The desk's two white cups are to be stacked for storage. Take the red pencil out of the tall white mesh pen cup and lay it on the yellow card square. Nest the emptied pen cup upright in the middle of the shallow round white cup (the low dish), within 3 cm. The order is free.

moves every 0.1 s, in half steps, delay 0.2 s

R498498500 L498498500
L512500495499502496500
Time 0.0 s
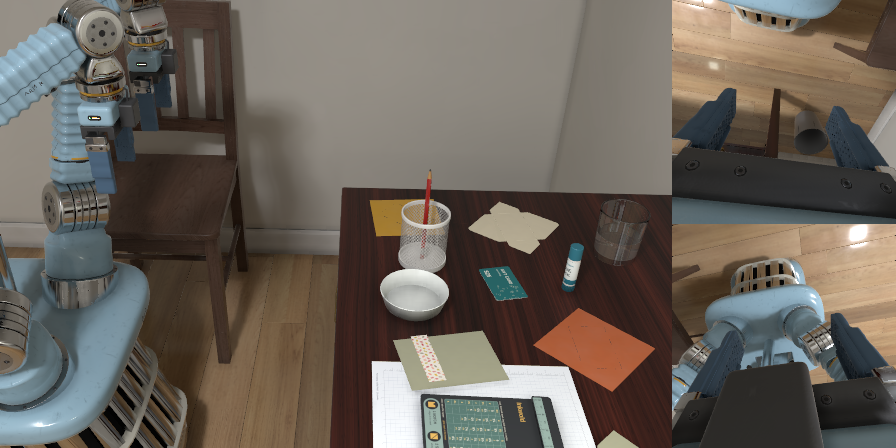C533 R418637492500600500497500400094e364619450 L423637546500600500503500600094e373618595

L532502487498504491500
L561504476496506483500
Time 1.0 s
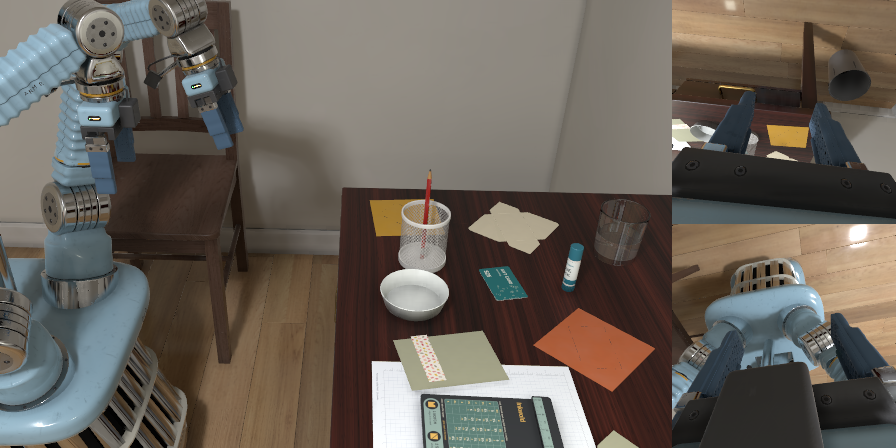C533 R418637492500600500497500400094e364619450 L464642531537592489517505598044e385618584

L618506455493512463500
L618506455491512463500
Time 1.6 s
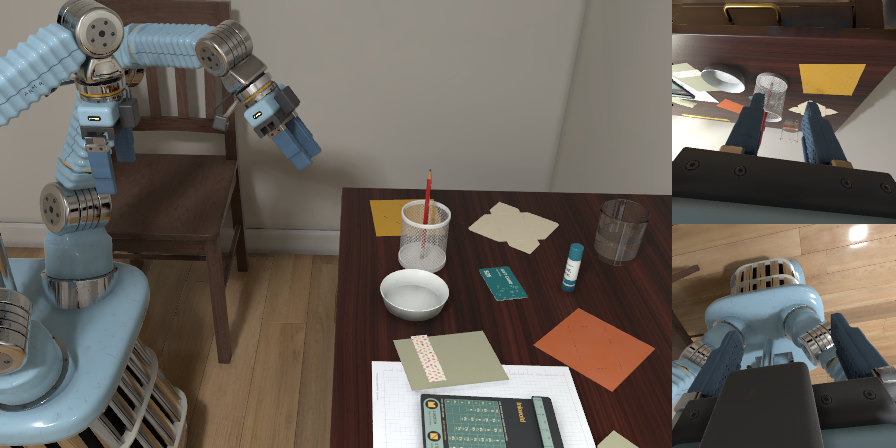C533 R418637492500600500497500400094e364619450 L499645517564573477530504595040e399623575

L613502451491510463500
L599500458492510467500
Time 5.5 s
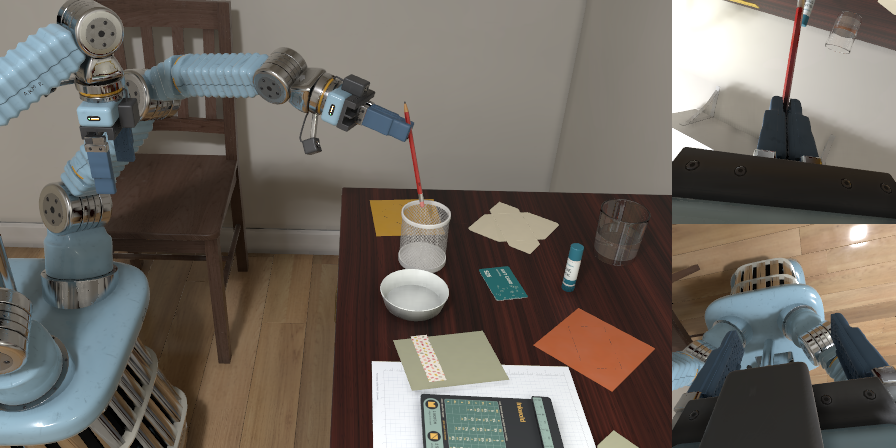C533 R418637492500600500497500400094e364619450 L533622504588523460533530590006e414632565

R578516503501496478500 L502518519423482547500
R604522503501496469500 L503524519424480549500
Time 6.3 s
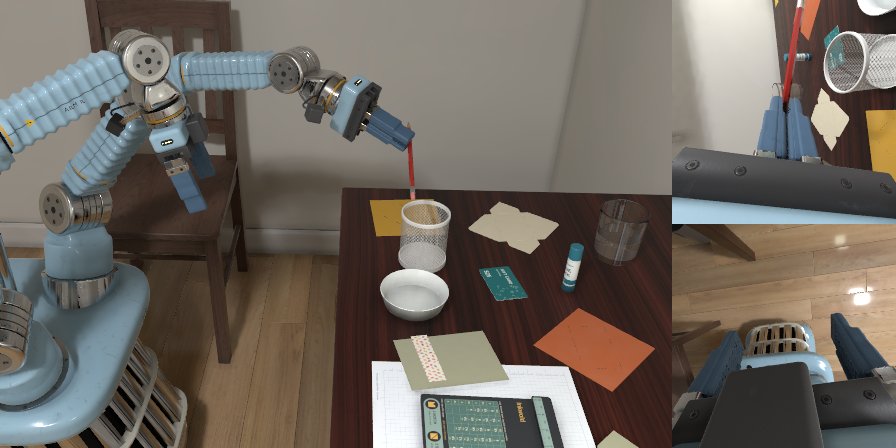C533 R454646493532595503502502400094e372619451 L534632512581538456469593522006e415633567

R623522503501494461500 L497548530442462560500
R623522503501494461500 L495550530444458560500
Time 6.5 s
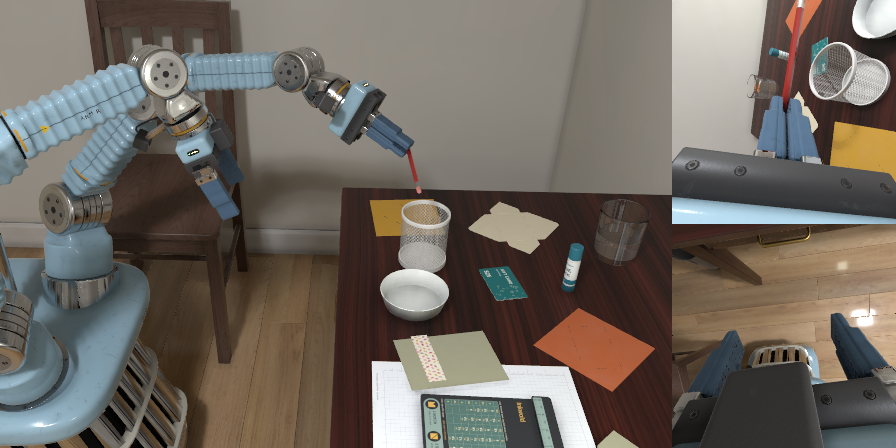C533 R469649493545589504505502400094e377620451 L534638515577546456446583491006e417634567

R623522503503496464500 L494552534448456561500
R623522503503496464500 L491556535451452564500
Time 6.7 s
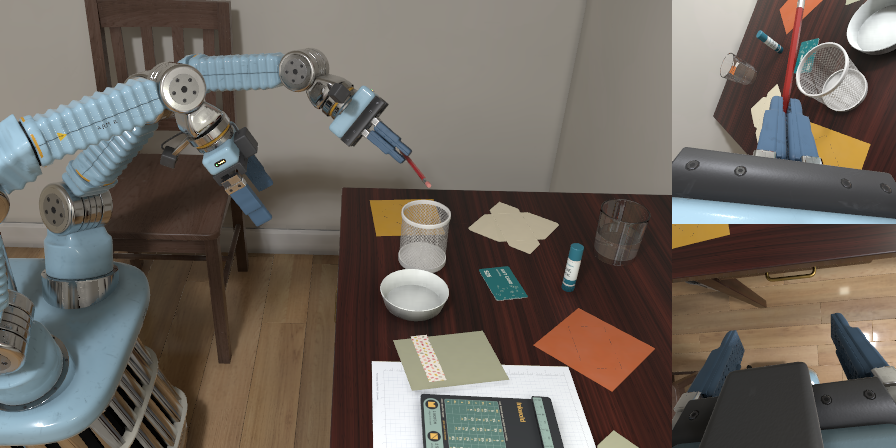C533 R479651493554584505506502400094e379620451 L534642517574551456435571473006e417634567

R622520507503494464500 L488560542458448564500
R622520507501494461500 L482568549465446566500
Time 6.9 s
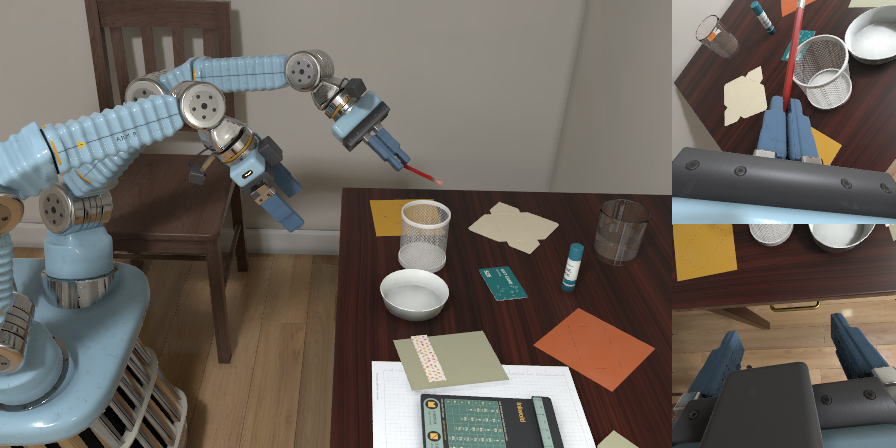C533 R494654494565576507508502400094e387622452 L533649521568561458428544446006e420636566

R619520509501494461500 L476578566482452564500
R613520511503496464500 L471584575497462561500
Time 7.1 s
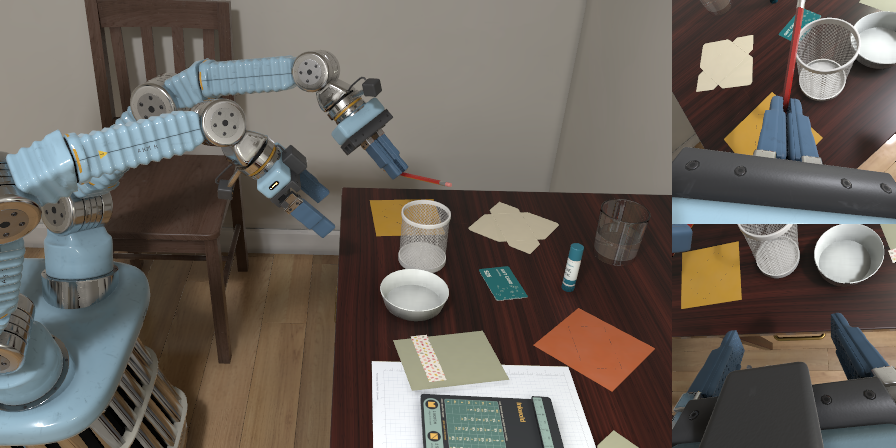C533 R506656494573567509511501401094e393624452 L532656526560570461432520429006e422638566

R590516512503496472500 L473570568509476547500
R563510511501496480500 L477548550511488531500
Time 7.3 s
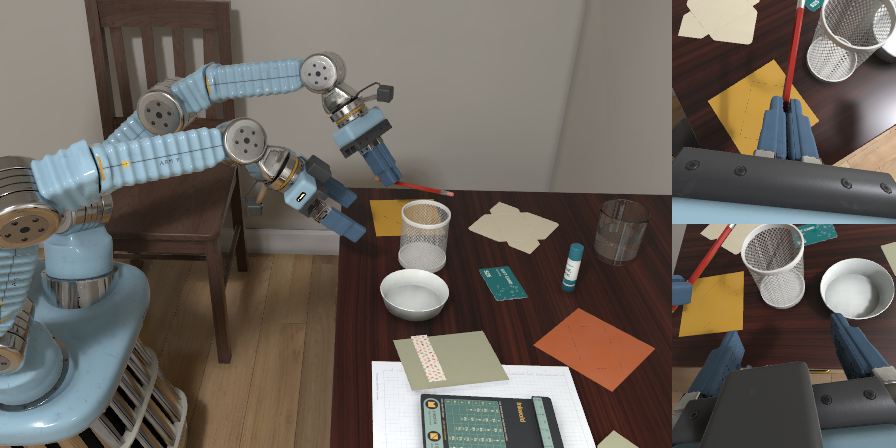C533 R518659495581558510512500401094e399627454 L529664533549581467440504420006e425641566

R532502506501498488500 L485522527509496515500
L491506512505500505500
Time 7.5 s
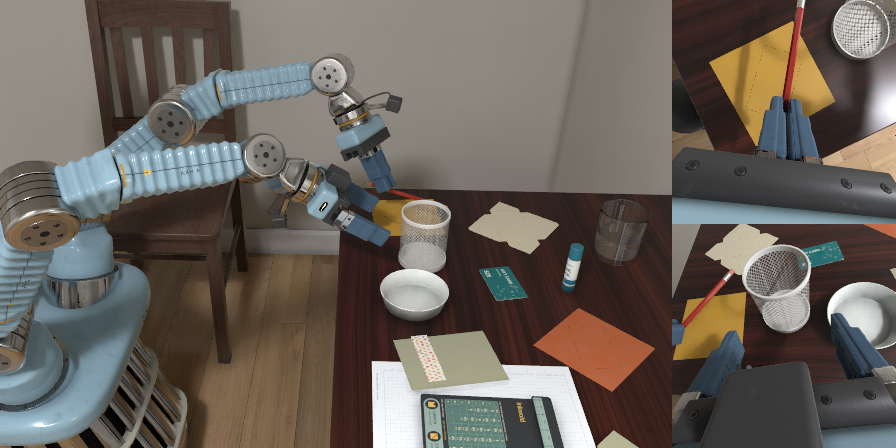C533 R525661497584552512514500401094e403629455 L527670538541587472444500417006e428645566

hold
hold
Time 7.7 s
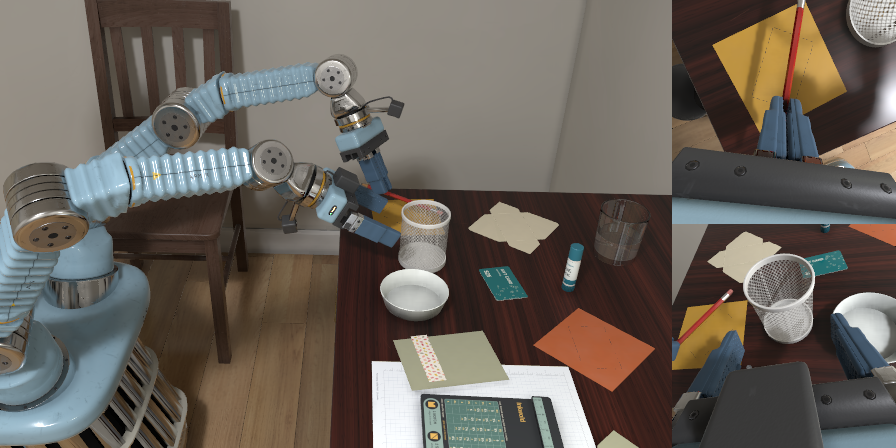C533 R527661497585551512514500401094e404629456 L527671540539588474445500417006e429645566

hold
hold
hold
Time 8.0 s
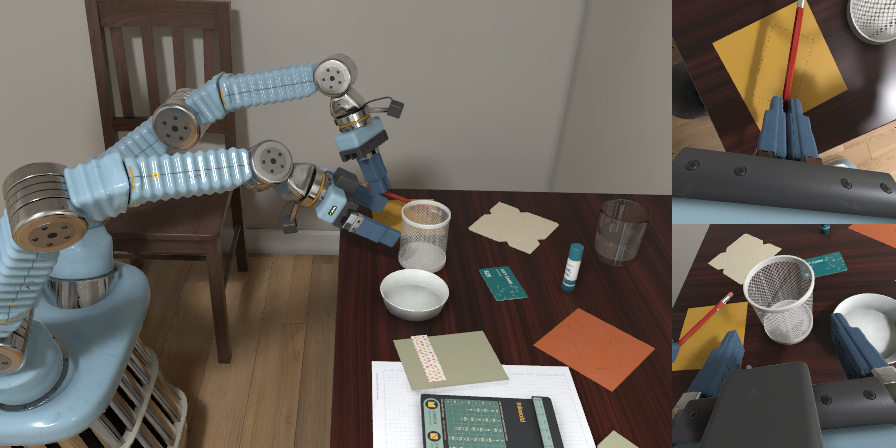C533 R527661497586550512514500401094e404629456 L526671540539589474444500417006e429646566

R498494500
hold
R498494500
hold
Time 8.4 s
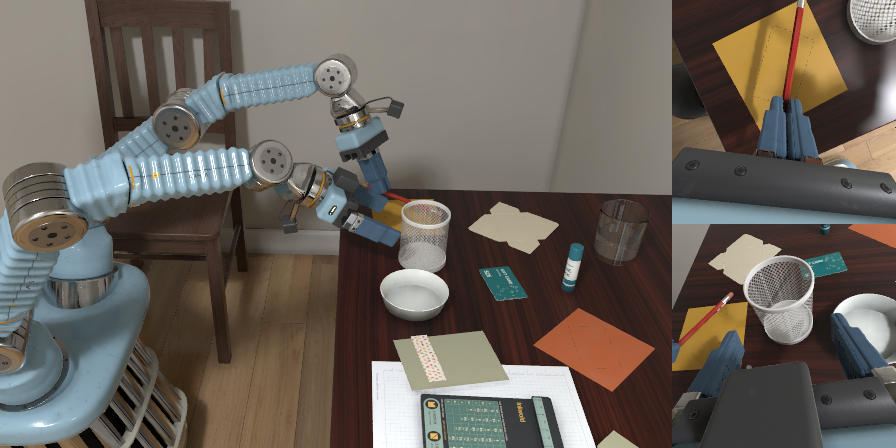C533 R527661497586550512514500401094e404629456 L526671540539589474444500417006e429646566

hold
R514502501 L500506502
R534510504e538524505 L500518502498498500500
